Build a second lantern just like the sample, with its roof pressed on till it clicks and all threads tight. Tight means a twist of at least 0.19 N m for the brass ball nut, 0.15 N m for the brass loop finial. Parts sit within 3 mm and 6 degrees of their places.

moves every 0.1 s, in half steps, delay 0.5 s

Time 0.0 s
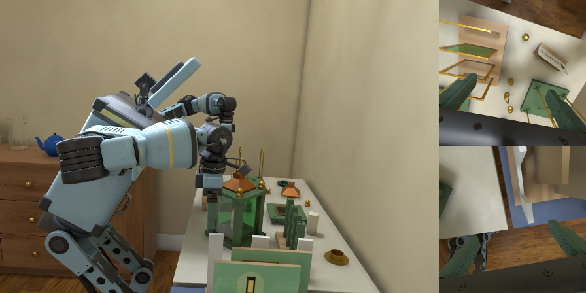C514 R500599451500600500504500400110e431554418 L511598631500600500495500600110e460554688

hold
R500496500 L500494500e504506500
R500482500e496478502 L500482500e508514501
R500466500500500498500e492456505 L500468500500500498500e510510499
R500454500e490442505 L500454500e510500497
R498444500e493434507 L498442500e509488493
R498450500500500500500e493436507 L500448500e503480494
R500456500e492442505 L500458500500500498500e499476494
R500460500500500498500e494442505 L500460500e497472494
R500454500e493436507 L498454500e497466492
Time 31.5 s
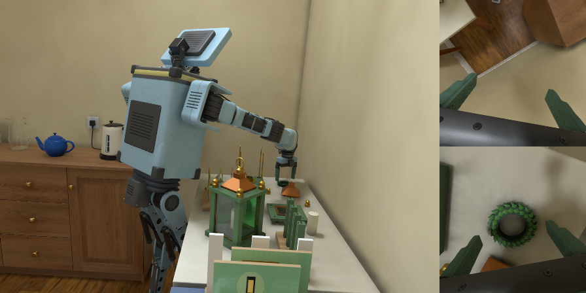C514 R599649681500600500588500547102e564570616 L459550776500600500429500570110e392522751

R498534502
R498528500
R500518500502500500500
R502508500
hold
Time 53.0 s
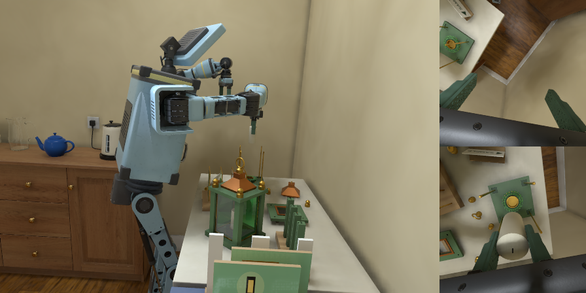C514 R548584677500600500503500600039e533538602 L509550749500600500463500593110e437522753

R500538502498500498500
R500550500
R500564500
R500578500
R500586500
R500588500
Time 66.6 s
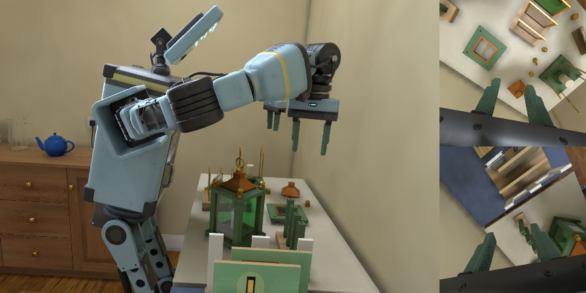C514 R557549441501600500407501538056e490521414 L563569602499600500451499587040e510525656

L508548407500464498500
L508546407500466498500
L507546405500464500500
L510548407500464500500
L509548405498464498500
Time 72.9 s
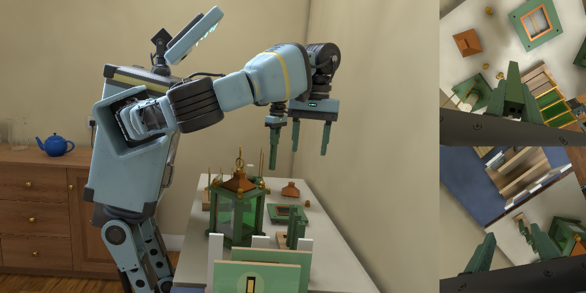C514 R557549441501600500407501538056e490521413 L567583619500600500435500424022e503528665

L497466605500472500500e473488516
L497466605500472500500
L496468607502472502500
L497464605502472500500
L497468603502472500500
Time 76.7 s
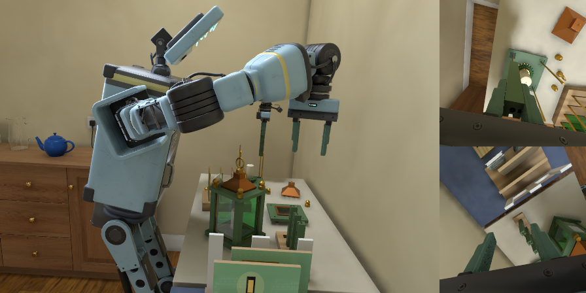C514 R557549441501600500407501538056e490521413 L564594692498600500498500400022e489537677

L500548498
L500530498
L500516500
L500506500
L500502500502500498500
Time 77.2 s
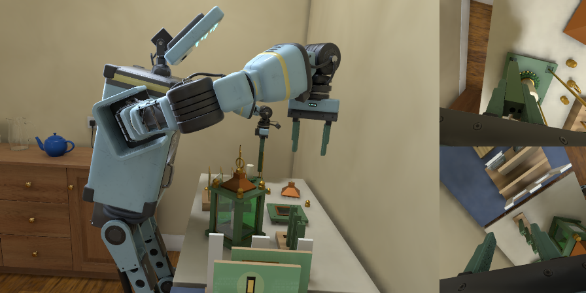C514 R557549441501600500407501538056e490521413 L563615693498600500498500400022e491543676

L500502500504500496500
hold
L502500500502500498500
L502502500
hold
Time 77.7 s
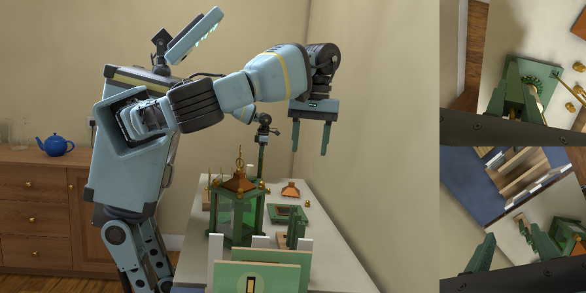C514 R557549441501600500407501538056e490521413 L563623693498600501498501400022e492546675

L502504500
L502506500500500500500
L500506500
L500502500500500502500
hold
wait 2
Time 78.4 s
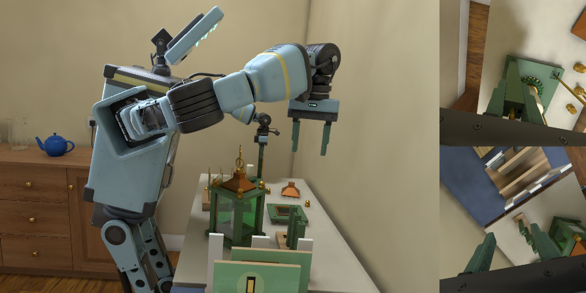C514 R557549441501600500407501538056e490521413 L563623693500600502498502400022e492547676

L500502500500500500516
hold
hold
hold
hold
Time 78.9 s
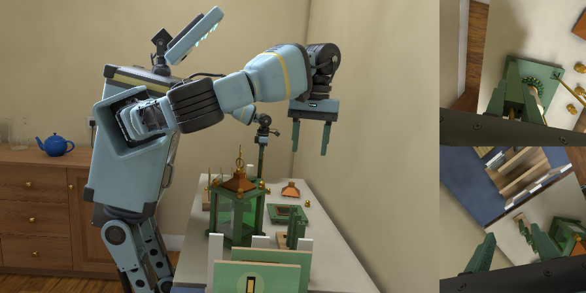C514 R557549441501600500407501538056e490521413 L564624693499600502498501400022e492547675

hold
hold
hold
L500488500
L500470498
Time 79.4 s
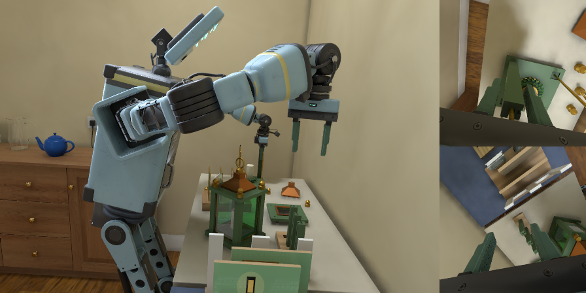C514 R557549441501600500407501538056e490521413 L564624693499600501498501400038e492547675

L500442498
L500422498
L501412492
L503414484e492464503
L508434457
L514456432500500500503
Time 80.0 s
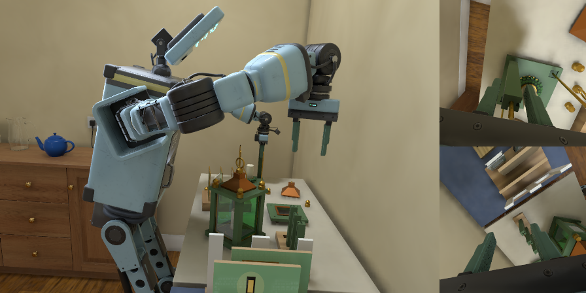C514 R557549441501600500407501538056e490521413 L564620692499600502498502400038e491546676

L518482410
L521492400
L520500394
L522502392
L522502392e537490470
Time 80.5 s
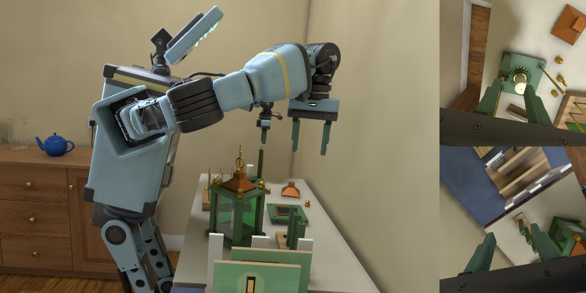C514 R557549441501600500407501538056e490521413 L565599686499600501498501400039e489537677

L522500392498500500500e541488466
L522498392e543490462
L520502392
L520500392
L520500394
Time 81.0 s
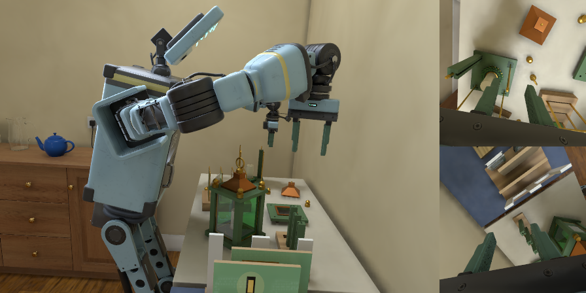C514 R557549441501600500407501538056e490521413 L571598658499600502498502400041e495536673

L522500392
L522500392
L522502392
L522500394e542494428
L522500392
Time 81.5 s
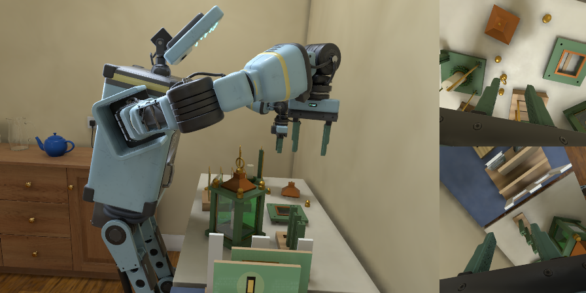C514 R557549441501600500407501538056e490521414 L578598626499600501498501400041e509534660

L520498394
L520500392
L522500394
L523502396
L519502402
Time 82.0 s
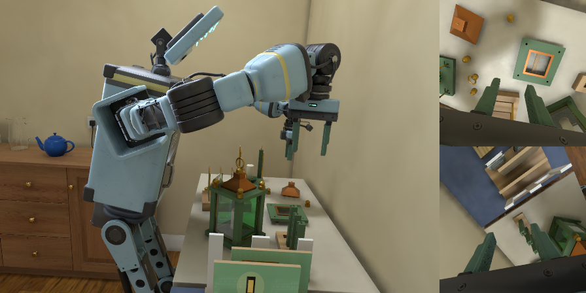C514 R557549441501600500407501538056e490521413 L584598597500600501498501400041e521533640

L516500414
L514500430
L510500453
L505500471
L503500490
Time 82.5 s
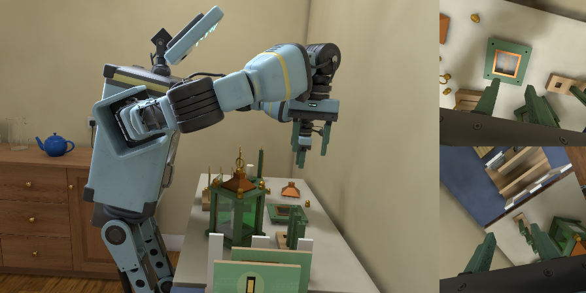C514 R557549441501600500407501538056e490521413 L589598571499600501498501400041e528535620

hold
hold
hold
hold
L502498502
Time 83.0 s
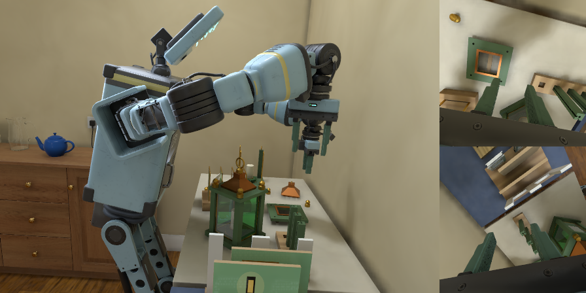C514 R557549441501600500407501538056e490521413 L592598557499600501498501400041e529537601

hold
hold
hold
B499501496
B495502485
B491504468
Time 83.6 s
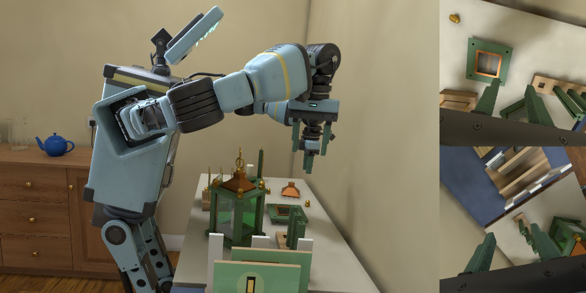C514 R557549441501600500407501538056e490521413 L592598558500600501498501400041e529537601

B486507453
B483509441
B480510433
B480510431
B480510433
B483509440
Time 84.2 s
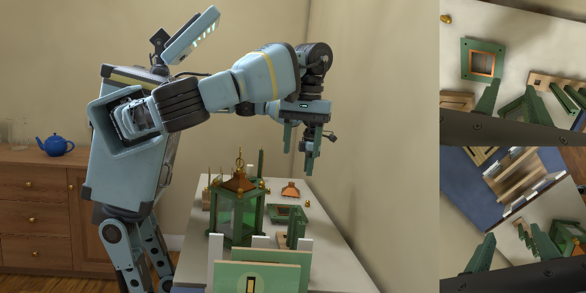C514 R548549435501600500410501544056e482521412 L591598549500600501492501400041e530537598

B486507450
L502502500498500500500 B490505463
B494502480
hold
hold
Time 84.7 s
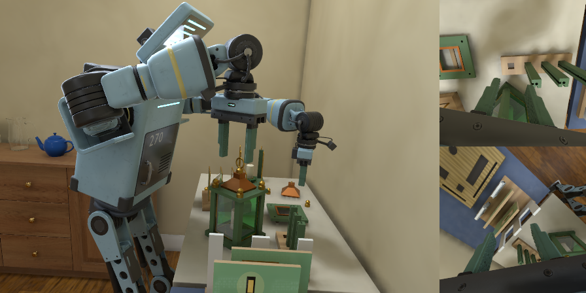C514 R504549417501600500425501566056e432521413 L575598516500600501466501406041e531537578

hold
hold
hold
L498500500500510500500
L500500500500520500500
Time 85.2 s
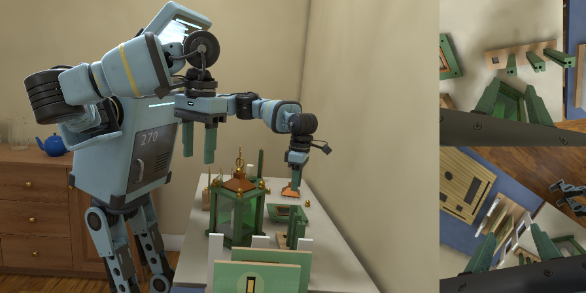C514 R492549414501600500430501571056e420521415 L570598508500600500459501409041e530537573

L500500500500538500500
L500498502500556500500
L500498502500568500500
L500496502500572500500
L498498500500574500500
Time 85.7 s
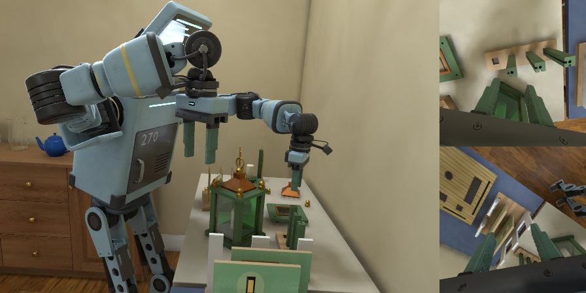C514 R493549414501600500430501571056e420521415 L570598508500600500455500411041e530537573

L498500500500574500500
L498514500500572500500
L500530502500562500500
L500546502500542500500
L500550500500522500500
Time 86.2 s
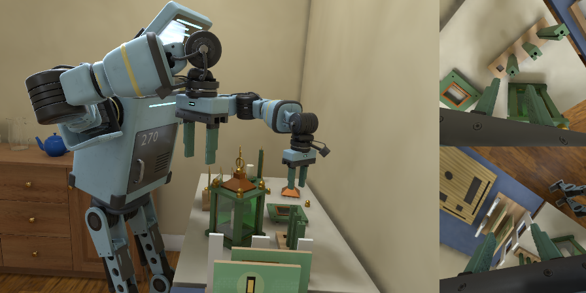C514 R493549414501600500430501571056e420521415 L570597508500600500411500455041e530538574

L500540500500510500500
L500526500
L500512500
hold
hold
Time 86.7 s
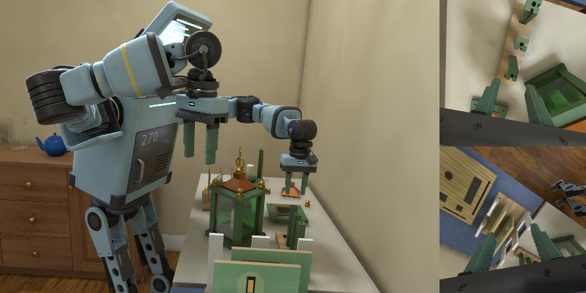C514 R493549414501600500430501571056e420521415 L570604508500600501400500500041e531541574

hold
hold
hold
L500498498
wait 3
L500512500
L500524500
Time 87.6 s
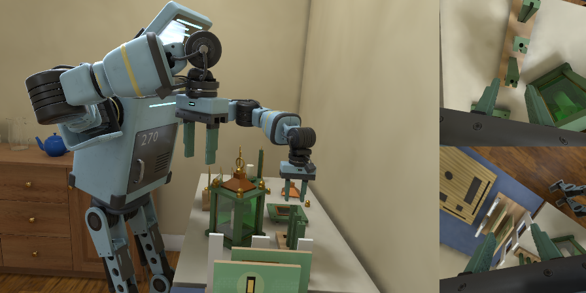C514 R493549414501600500430501571056e420521415 L570609508500600501400500502041e530544573

L500542500
L502552500
L500558502
L500552500
L500538500
L500524500
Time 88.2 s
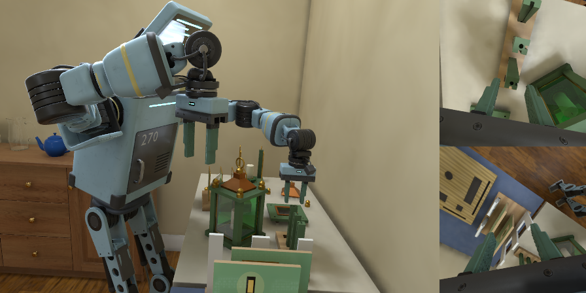C514 R493549414501600500430501571056e420521415 L570612508500600501400500502041e530547572

L500510500
L500504500
hold
L500500500500500500460
hold
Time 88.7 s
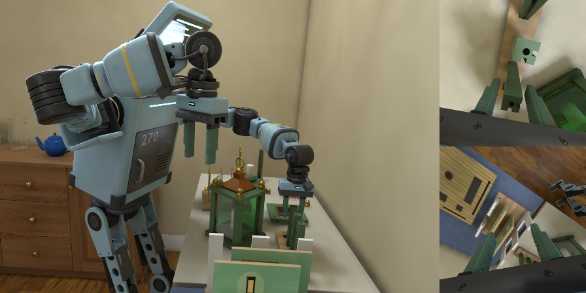C514 R493549414501600500430501571056e420521415 L570625508500600501400500502041e528554570

L500500500
hold
hold
hold
L500488500
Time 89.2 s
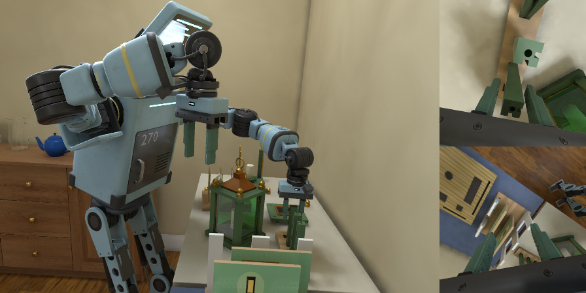C514 R493549414501600500430501571056e420521415 L570626508500600501400500502026e528554570

L498472500
L500450502
L501434508
L506432526
L513440549
L520444568
L525442580
